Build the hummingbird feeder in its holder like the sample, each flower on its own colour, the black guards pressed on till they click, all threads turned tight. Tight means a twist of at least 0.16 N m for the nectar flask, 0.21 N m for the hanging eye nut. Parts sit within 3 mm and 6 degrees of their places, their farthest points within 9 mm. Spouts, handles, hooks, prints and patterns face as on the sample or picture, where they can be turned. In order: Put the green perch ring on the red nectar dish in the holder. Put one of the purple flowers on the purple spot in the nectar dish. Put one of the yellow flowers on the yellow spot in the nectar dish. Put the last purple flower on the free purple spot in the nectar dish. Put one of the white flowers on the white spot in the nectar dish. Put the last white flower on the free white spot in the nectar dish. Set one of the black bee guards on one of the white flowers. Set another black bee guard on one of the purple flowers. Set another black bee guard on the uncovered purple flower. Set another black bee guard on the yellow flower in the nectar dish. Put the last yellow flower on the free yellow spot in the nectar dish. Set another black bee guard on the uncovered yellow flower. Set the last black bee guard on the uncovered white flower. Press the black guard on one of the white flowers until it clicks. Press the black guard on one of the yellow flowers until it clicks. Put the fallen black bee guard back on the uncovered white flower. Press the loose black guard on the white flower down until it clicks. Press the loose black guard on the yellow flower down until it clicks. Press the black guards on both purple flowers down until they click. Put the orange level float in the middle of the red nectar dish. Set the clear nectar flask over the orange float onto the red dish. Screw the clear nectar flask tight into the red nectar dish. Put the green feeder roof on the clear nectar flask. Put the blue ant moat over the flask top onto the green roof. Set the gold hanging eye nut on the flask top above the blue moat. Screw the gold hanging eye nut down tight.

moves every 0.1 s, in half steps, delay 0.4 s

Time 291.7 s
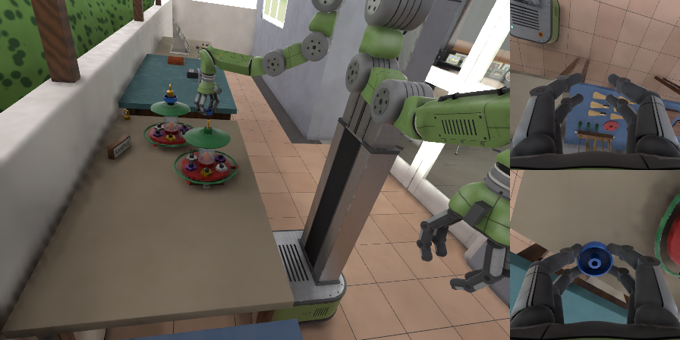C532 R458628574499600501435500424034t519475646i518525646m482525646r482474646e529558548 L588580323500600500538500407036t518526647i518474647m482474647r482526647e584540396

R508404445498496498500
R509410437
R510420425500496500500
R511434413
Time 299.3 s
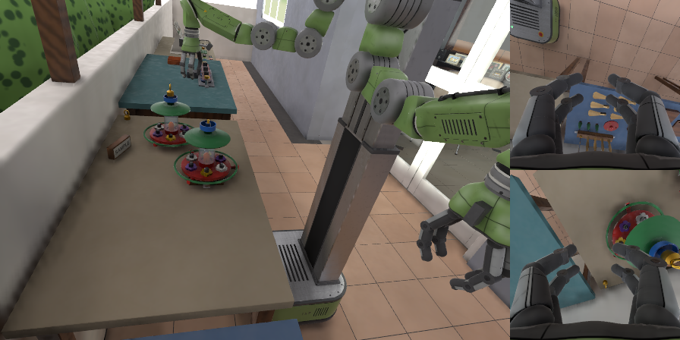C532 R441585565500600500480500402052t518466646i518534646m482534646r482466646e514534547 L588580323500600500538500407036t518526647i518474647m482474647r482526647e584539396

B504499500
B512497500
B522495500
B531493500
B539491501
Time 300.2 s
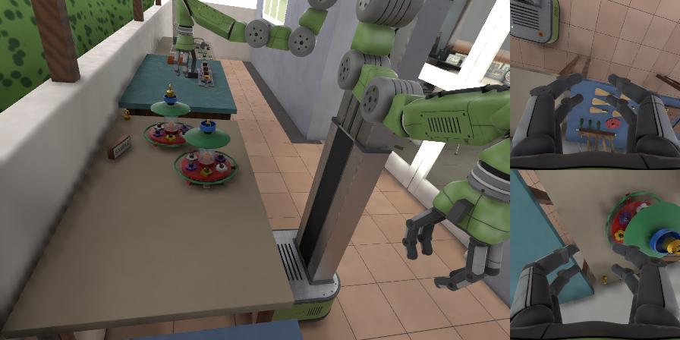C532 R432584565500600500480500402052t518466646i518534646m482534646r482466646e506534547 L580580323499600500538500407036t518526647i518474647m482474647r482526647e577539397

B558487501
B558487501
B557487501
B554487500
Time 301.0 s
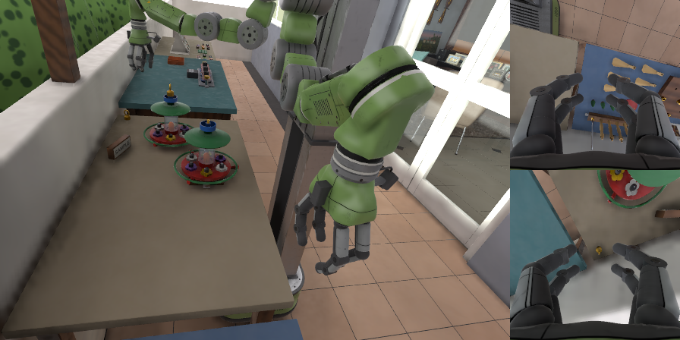C532 R384585567500600500480500402052t518466646i518534646m482534646r482466646e461534549 L533580325500600500538500408036t518526647i518474647m482474647r482526647e532539399

B519496500
B509498500
hold
hold
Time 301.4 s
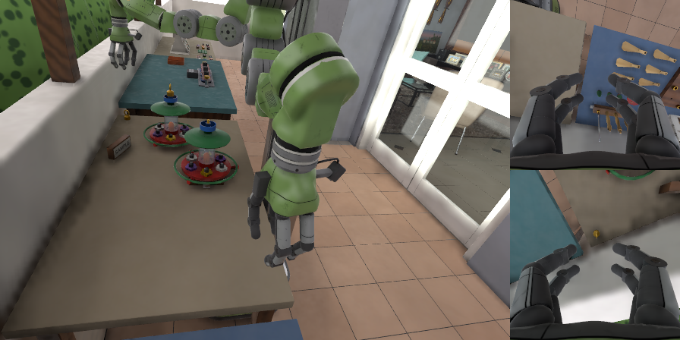C532 R366585568501600500480500402052t518466646i518534646m482534646r482466646e443534550 L515580326500600500538500408036t518526647i518474647m482474647r482526647e513539400

hold
hold
hold
R496516496500496500500i500499500m500499500
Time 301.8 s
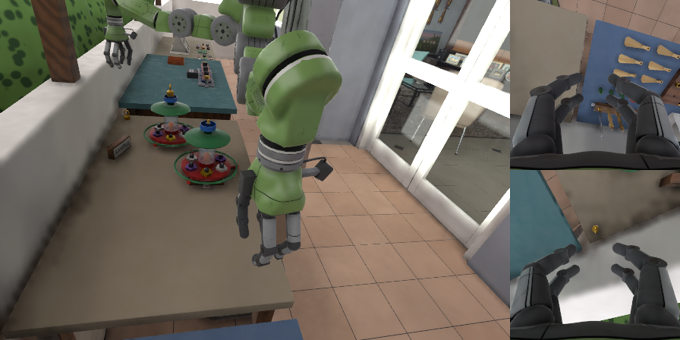C532 R363585568500600500480500402052t518466646i518534646m482534646r482466646e438534550 L512580326500600500538500408036t518526647i518474647m482474647r482526647e508539400

R499536492500492500500t500506500i500493500m500494500r500506500
R503566494500488500500t500511500i500488500m500488500r500511500
R504588496500486502500t500511500i500488500m500489500r500511500
R504604500500486502500t500504500i500497500m500496500r500504500
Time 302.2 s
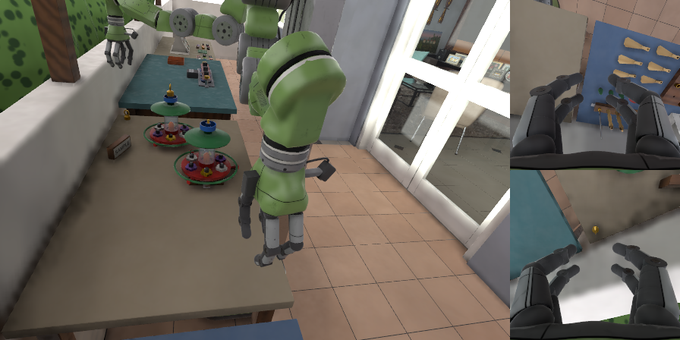C532 R364585568500600500480500402052t518466646i518534646m482534646r482466646e437534550 L512580326500600500538500408036t518526647i518474647m482474647r482526647e508539400

R502606500500486502500t500506499i500490498m500490498r500510498
R500604502500486500500t500501500i500498500m500499500r500501500
R500594502500486502500t500504501i500497501m500497501r500503501
R502580500500486502500t500507498i500490497m500490497r500510497
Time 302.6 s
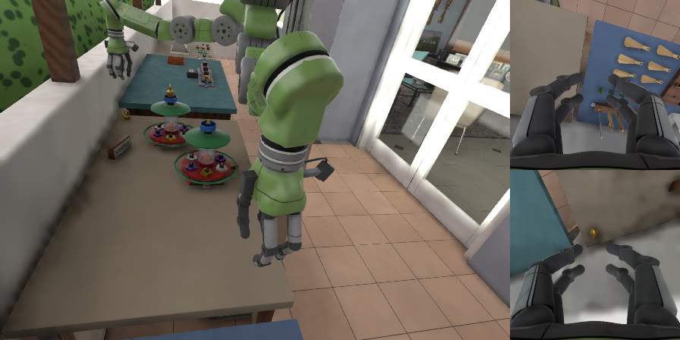C532 R363600566500600500489500401031t518476646i518523647m482524646r482476646e438540549 L512580326500600500538500408036t518526647i518474647m482474647r482526647e508539400

R502564500500486502500t500501500i500499500m500499500r500500501
R502542502500490502500t500500501r500499501
R502528502500492502500i500505502
R502514502t500499501m500502501
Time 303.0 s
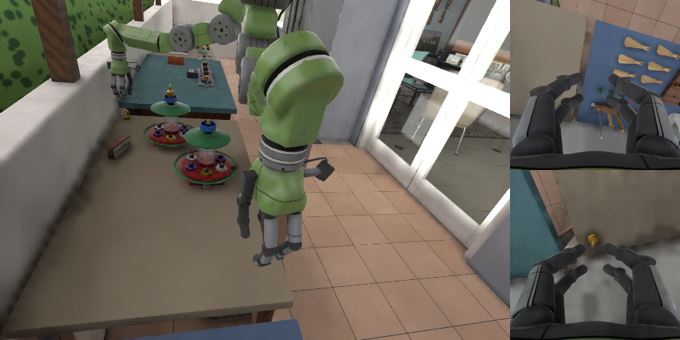C532 R363620567501600500499500400024t518480646i518520647m482520646r482480646e437547550 L512580326500600500538500408036t518526647i518474647m482474647r482526647e508539400

hold
hold
hold
R502512504502506500500
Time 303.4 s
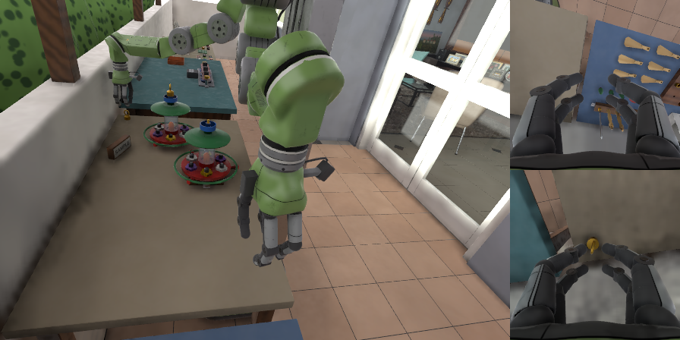C532 R363629566500600500506500400021t518481647i518518646m482519646r482481647e437550550 L512580326500600500538500408036t518526647i518474647m482474647r482526647e508539400

R501526508502514500500
R501542508500518500500
R502550504500518502500
R502556502500518502500
R502552500500518502500
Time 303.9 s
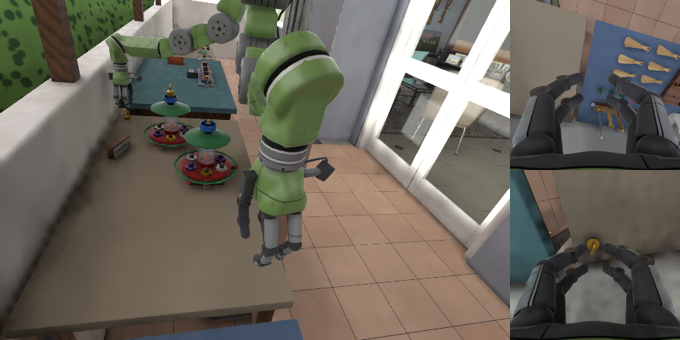C532 R363630567500600500505500400023t518480647i518519647m482519646r482481647e437550550 L512580326500600500538500408036t518526647i518474647m482474647r482526647e508539400

R502540502500518500500
R504528500500518500500
R502514500
hold
